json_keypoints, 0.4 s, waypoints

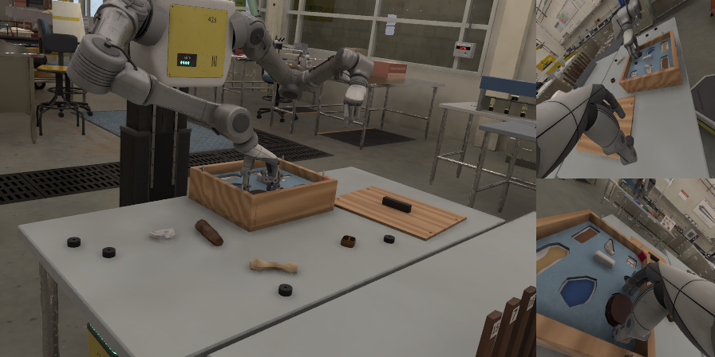R 507 -32 89, 1 3 -100, 10 99 3, 69, tips 12 8 134, 25 93 136, 7 93 136, -11 43 71. L 376 484 212, 0 0 -100, -58 82 0, 23, tips 15 -24 123, 17 -78 124, 7 -47 80, -11 -43 71. Base. Camera 1464 -913 529, -69 66 -30, 66 74 10
{"right": {"points": [506.6, -34.7, 208.8, 503.0, -75.6, 87.7, 512.0, 12.5, 90.0], "thumb": [11.6, 8.3, 134.1], "index": [25.4, 92.8, 135.5], "middle": [6.9, 93.3, 135.5], "ring": [-10.6, 43.1, 70.7]}, "left": {"points": [375.9, 484.0, 332.3, 363.9, 501.6, 212.3, 388.5, 466.8, 212.3], "thumb": [15.2, -23.6, 122.5], "index": [16.8, -77.7, 123.9], "middle": [6.7, -47.0, 80.1], "ring": [-10.9, -43.5, 71.0]}, "base": [0.0, 0.0, 0.000]}

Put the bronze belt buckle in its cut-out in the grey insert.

{"right": {"points": [507.1, -34.8, 248.1, 503.5, -75.9, 127.0, 512.5, 12.7, 129.3], "thumb": [11.5, 8.6, 134.1], "index": [25.8, 92.7, 135.5], "middle": [6.8, 93.1, 135.6], "ring": [-10.6, 43.1, 71.7]}, "left": {"points": [375.8, 483.8, 332.4, 363.7, 501.7, 212.4, 388.6, 466.5, 212.4], "thumb": [15.2, -23.8, 122.1], "index": [16.6, -77.6, 123.9], "middle": [6.7, -47.0, 79.9], "ring": [-10.9, -43.8, 70.6]}, "base": [0.1, 0.1, 0.000]}
